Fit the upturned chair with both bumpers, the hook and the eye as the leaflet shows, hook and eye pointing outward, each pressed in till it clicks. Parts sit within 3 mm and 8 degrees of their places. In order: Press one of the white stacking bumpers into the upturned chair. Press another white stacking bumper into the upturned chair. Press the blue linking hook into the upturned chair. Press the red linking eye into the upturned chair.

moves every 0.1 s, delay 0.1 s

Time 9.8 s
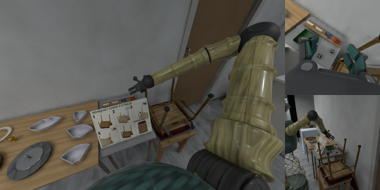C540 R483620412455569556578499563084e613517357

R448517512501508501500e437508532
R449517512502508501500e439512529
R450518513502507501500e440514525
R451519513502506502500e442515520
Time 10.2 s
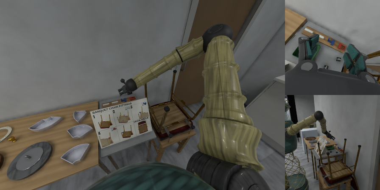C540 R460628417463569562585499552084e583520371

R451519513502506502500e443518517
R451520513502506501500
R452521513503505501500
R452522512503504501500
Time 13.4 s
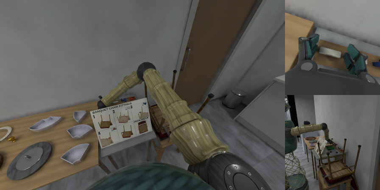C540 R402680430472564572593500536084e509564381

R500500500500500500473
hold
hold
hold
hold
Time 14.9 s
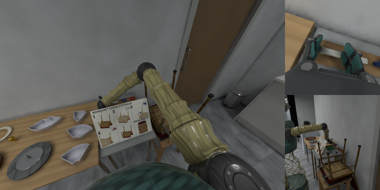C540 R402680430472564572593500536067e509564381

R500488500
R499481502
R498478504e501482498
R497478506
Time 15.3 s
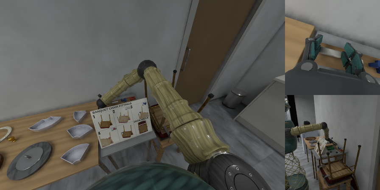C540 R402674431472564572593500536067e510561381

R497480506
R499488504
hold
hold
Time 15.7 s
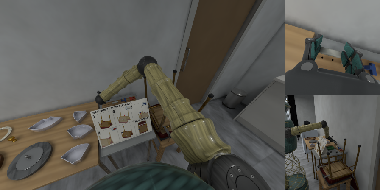C540 R401668433472564572593500536067e510555380

R499500500
R501497500
R510488501
R521477502498499500500
R534474504497499500500
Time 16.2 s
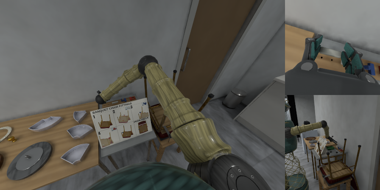C540 R403666433472564572593499536067e512553380

R544475505497499501500
R548480505497499501500
R550482505496498500500
R551483505497498500500e553479499
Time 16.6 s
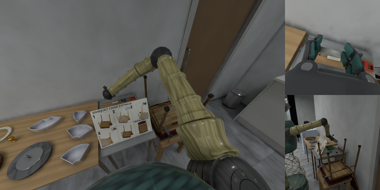C540 R419655435470566569592502538067e531543383

R552485505497498501500e554481497
R551487504497497501500
R552488505497497502500
R553490504498497502500
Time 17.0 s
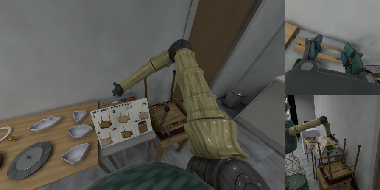C540 R442648437467569565591505542067e554535382

R553491503498497502500
R552494501499497502500
R552495501499497502500
R553497500500497503500
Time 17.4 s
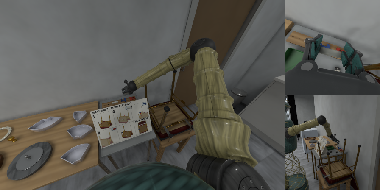C540 R464644439462569561589509546067e580533378

R553500499501498503500
R553503496501499503500e558515479
R552506494502500503500e557519477
R551509493503501504500
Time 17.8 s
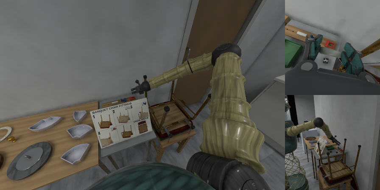C540 R488644438456567560586512549067e606538370

R550512490504502504500
R550516488504503503500
R549517486505504503500
R546518484505504503500
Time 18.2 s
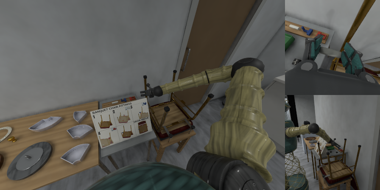C540 R510650435455561565587514547067e631552358

R545520482505505502500
R545521480505505501500
R544521479504505500500
R543520477503504500500
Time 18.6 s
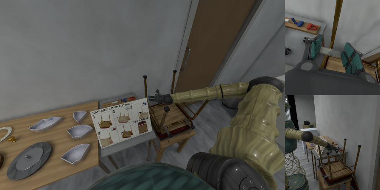C540 R530658427458555572590514542067e651568342

R542521475502503499500
R542520474501503497500
R542518474500502497500
R541518473499502496500
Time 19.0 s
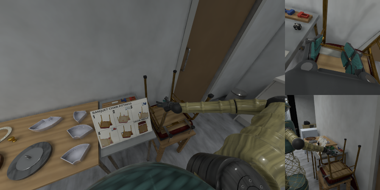C540 R549667417463553576592511538067e665582322

R541518471498501496500
R541518470497501495500
R540519470497501494500
R537521471496500494500
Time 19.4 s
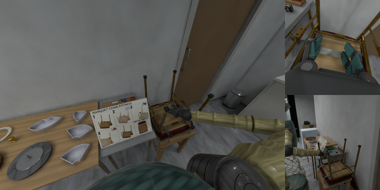C540 R568675405467557575593506536067e675592296

R533523474496500495500
R525524480497500496500
R516523486498500497500
R506514493
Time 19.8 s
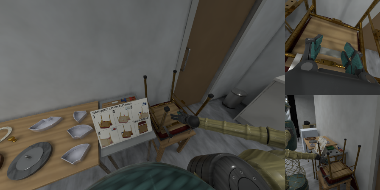C540 R582685394472563573593500536067e678593282

R501505497
hold
hold
hold
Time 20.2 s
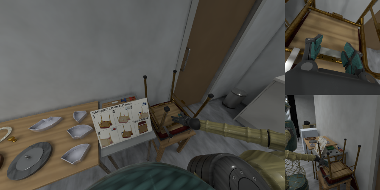C540 R584689392473564572593500536067e678593281

hold
R499499500
hold
R499499500
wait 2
R500506498
R502513495e499504501
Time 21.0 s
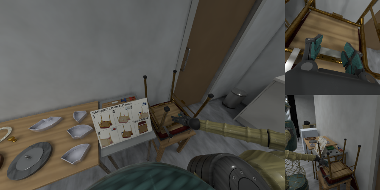C540 R584689392473564572593500536067e678593281

R502516495e499507500
R502516495
R501512497
R500509499
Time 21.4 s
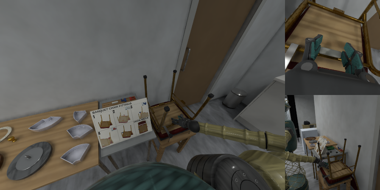C540 R585696391473564572593500536067e678596281

R500507500
R500507500
R500506499
R500504499
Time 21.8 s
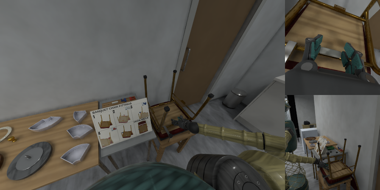C540 R585699391473564572593500536067e677598281

hold
R499501500
hold
hold
hold
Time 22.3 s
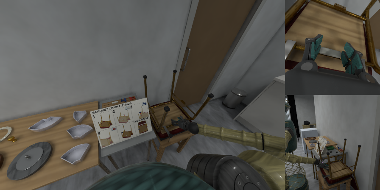C540 R585700390473564572593500536067e677599281

R499501500
R499503500
R499505499
R499506499
R499508499
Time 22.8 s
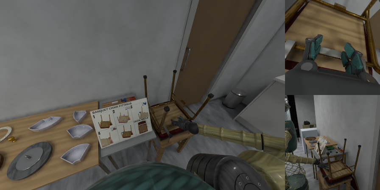C540 R585701391473564572593500536067e677600281

R499510499
R499511499
R499500500
hold
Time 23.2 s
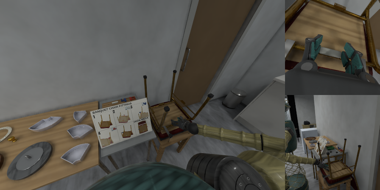C540 R585701391473563573593499536067e677601282

hold
hold
hold
hold
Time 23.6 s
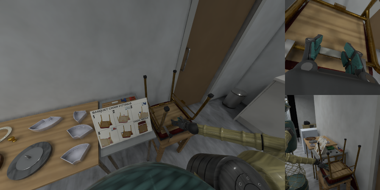C540 R585701391473564572593500536067e677600281

R499498500
R499496500
R498495500
hold
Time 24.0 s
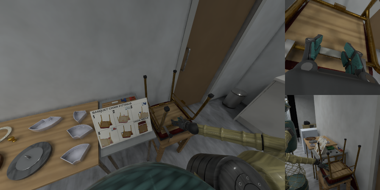C540 R585701390473564572593500536067e677600280

hold
R498496500499500500517
R498497500
hold
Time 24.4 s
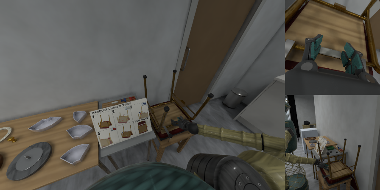C540 R584701390473564572593500536072e676600281

hold
R500500499
hold
hold
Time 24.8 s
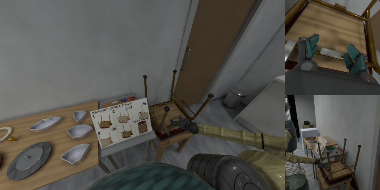C540 R585700390473564572593500536084e677599282

hold
hold
hold
hold
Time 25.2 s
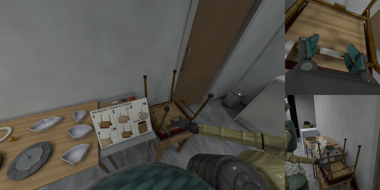C540 R585701390473564571593500536084e677599282

hold
R500488500
R498476502501500500500
R488468507502500501500
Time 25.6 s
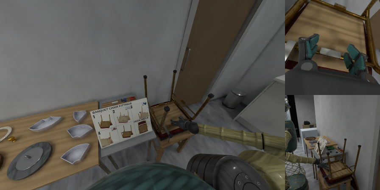C540 R585699390473564572593500536084e677598281

R477466515504499503500
R466471523505497505500
R460477528505496505500
R457481530505496505500
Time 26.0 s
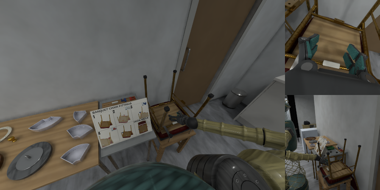C540 R576685396469560574593502537084e677596286

R457483528504497504500e487492550
R458481526502496503500
R460481525500496502500
R462480524499496501500
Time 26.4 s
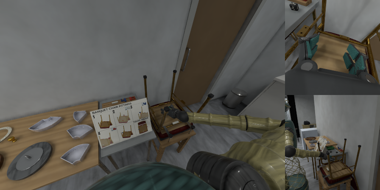C540 R558678408461554575590506543084e670593307

R462478524498496500500e470449561
R462478523496496499500e466452556
R460476523495496498500
R458474523495496498500
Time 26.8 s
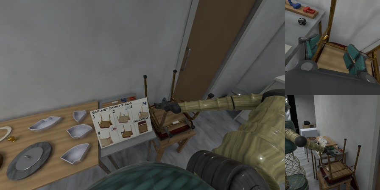C540 R542668419457556571588508547084e658572333

R457474521495496497500
R457475520495497496500
R456475519495497496500
R455478518496498496500
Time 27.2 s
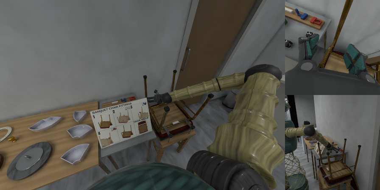C540 R523658428455563564585508552084e638551352

R453479517497499497500
R451482515498500497500
R450486512498501497500e439468523
R448489511499502498500e439475521
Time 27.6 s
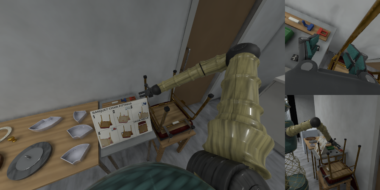C540 R503650436457568560585507553084e613534365

R447492509501503498500e442485519
R448496507502503499500e445493518
R447499505502503499500e445498517
R447502504502504499500e447503515
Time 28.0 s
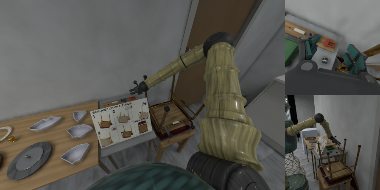C540 R480646440462569561587504550084e587526374

R447506502503504500500e447509514
R447509500504504500500e447513513
R448511499504505500500e447515511
R449515499503505500500e448518509
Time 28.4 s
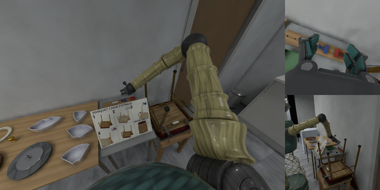C540 R457649440466567566590502544084e562529379

R450518498504504501500e449523508
R452521497504504501500
R456525496504503500500
R466526497503502500500
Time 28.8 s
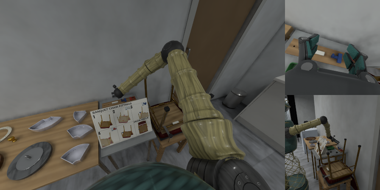C540 R435657440470564571593500538084e539538382

R478526498502502501500
R489519499
hold
hold
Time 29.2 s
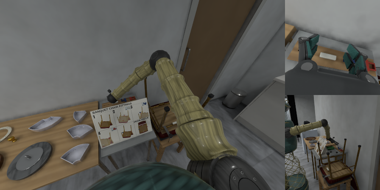C540 R424667438473562574594500535084e526549383

hold
hold
hold
hold
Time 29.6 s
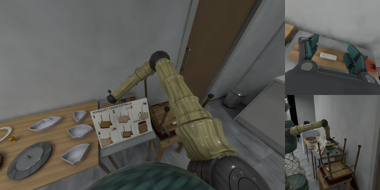C540 R424667438472561574594500535084e527549383

R501500500
hold
hold
hold
R500508499
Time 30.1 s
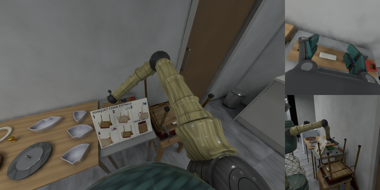C540 R424668438472561574594500535084e527549383

R500516499
R500521500500499500500
R500520500e495512501
R501516499e495511501
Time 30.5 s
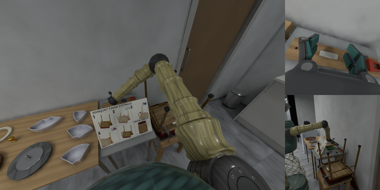C540 R424673438472562574593500536084e526554384

R500512499
R500509500
R500507500
hold
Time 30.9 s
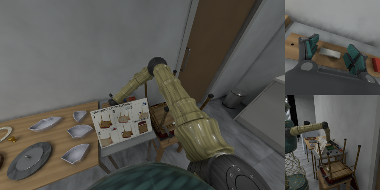C540 R424679438472561574593500536084e524558385

hold
R500499499500500500473
hold
R500500500
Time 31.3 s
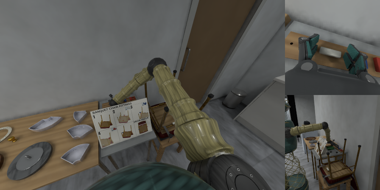C540 R424680438471561574593500536083e524559385

hold
hold
hold
R500494500
R500488500
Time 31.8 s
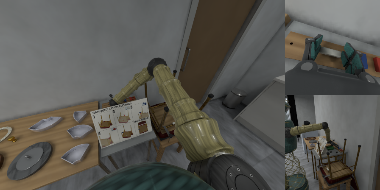C540 R424680438472561574593500536067e524559385

R499481501
R499478502
R498477504
R498480504
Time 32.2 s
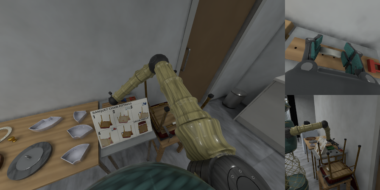C540 R424672439471561574593500536067e526554384

R499487503
hold
hold
hold
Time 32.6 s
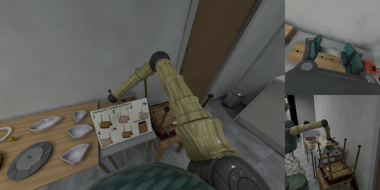C540 R424668440471561574593500536067e527550384

R509488499
R520476499e521477498
R533471498499499500500e532470497
R542474497
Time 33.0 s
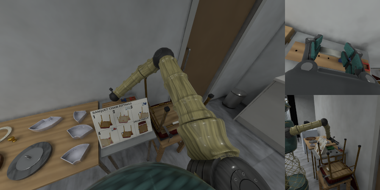C540 R430661440471561573593500537067e531545383

R547477498498499499500
R549481498
R549482498498500499500
R550483497498500500500
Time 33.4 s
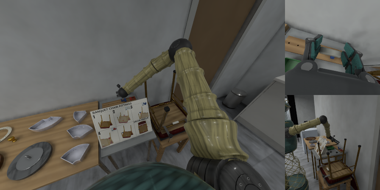C540 R450652439471563572593500538067e551535382

R550484497498500500500
R551485498498500500500e548484486
R551487498498501499500
R551489498498501499500
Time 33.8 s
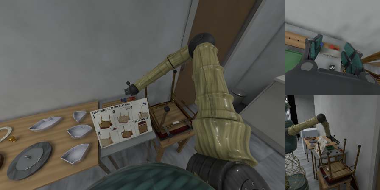C540 R472645438470565570593501538067e573528377

R552493499498501500500
R553497501499501500500
R553502503500501500500
R551508504501502500500
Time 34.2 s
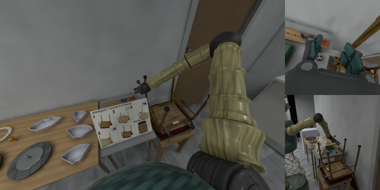C540 R495642438471566569593502537067e595526370

R549514506502502500500e543519486
R548519509503502501500e540524487
R545522511504501501500
R544526512504501500500
